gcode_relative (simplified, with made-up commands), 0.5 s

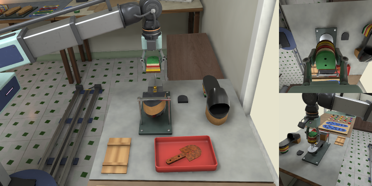R 756 177 926, 0 0 -100, 100 -1 0, 55. Camera 801 -654 1386, -11 81 -57, 99 7 -8

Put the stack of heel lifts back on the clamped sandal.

G91 G1 X1.5 Y0.1 Z-7.3 A0.0 B0.0 C0.0 S44.3
